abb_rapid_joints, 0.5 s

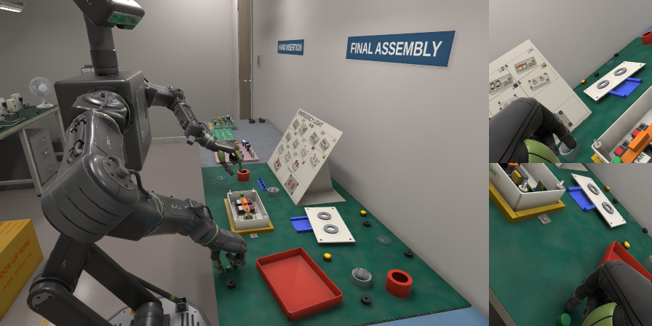R joints 70 80 -123 132 2 -39 78, 305 -269 16, 0 0 -100, 94 33 0, 13, tips 15 26 124, 15 66 125, 6 43 74, -10 40 66, -21 39 60. L joints 60 66 -99 137 -8 -47 90, 391 134 119, 30 -26 -92, -87 33 -38, 11, tips 15 -29 124, 15 -65 125, 7 -43 74, -10 -40 66, -21 -39 60. Torso joints 459. Base. Camera 234 -902 564, 17 91 -37, 98 -19 -1
T_ROB_R: MoveAbsJ [70.0,80.4,-122.5,132.2,2.0,-38.7,78.3], vmax, fine, tool0;
T_ROB_R: g_MoveTo 13.2;
T_ROB_R: Set_thumb [15.0,26.5,124.1];
T_ROB_R: Set_index [15.4,66.0,125.2];
T_ROB_R: Set_middle [6.2,43.3,74.3];
T_ROB_R: Set_ring [-10.1,40.3,65.8];
T_ROB_R: Set_little [-21.4,39.1,59.7];
T_ROB_L: MoveAbsJ [60.3,66.4,-99.0,136.9,-7.6,-46.5,90.2], vmax, fine, tool0;
T_ROB_L: g_MoveTo 10.5;
T_ROB_L: Set_thumb [15.5,-28.8,124.3];
T_ROB_L: Set_index [15.5,-65.4,125.2];
T_ROB_L: Set_middle [6.7,-43.3,74.1];
T_ROB_L: Set_ring [-10.0,-40.1,66.4];
T_ROB_L: Set_little [-21.1,-38.8,59.8];
Set_torso [459.2];
Set_base [0.0,0.0,0.0];

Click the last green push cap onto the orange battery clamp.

T_ROB_R: g_MoveTo 3.9;
T_ROB_R: Set_thumb [15.0,33.8,124.2];
T_ROB_R: Set_index [15.5,59.5,125.3];
T_ROB_R: Set_middle [6.1,43.3,73.8];
T_ROB_R: Set_ring [-9.9,40.3,65.7];
T_ROB_R: Set_little [-21.5,39.2,59.6];
T_ROB_L: g_MoveTo 10.2;
T_ROB_L: Set_thumb [15.4,-29.0,124.3];
T_ROB_L: Set_index [15.2,-65.8,125.1];
T_ROB_L: Set_middle [6.7,-43.4,74.3];
T_ROB_L: Set_ring [-10.0,-40.2,66.4];
T_ROB_L: Set_little [-20.8,-38.8,59.8];
Set_base [-0.2,0.0,0.0];
